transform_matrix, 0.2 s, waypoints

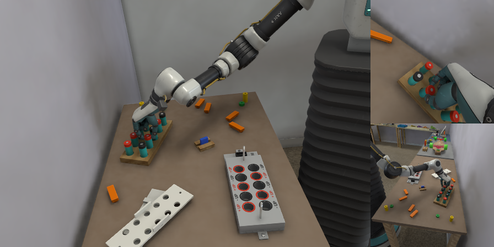R 429 -628 69, -1 0 -100, 45 -89 0, 11, tips 15 28 125, 15 65 126, 6 43 74, -10 40 66, -21 39 60. Base. Camera 1081 -49 667, -70 -45 -55, -48 87 -10
matrix: 0.893 0.450 -0.008 0.429 0.450 -0.893 -0.002 -0.628 -0.008 -0.002 -1.000 0.069; gripper: 0.011; thumb: 0.015 0.028 0.125; index: 0.015 0.065 0.126; middle: 0.006 0.043 0.074; ring: -0.010 0.040 0.066; little: -0.021 0.039 0.060
base: 0.000 0.000 0.000

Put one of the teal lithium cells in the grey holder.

gripper: 0.000; thumb: 0.016 0.036 0.122; index: 0.017 0.057 0.123; middle: 0.006 0.043 0.072; ring: -0.010 0.040 0.064; little: -0.021 0.039 0.058
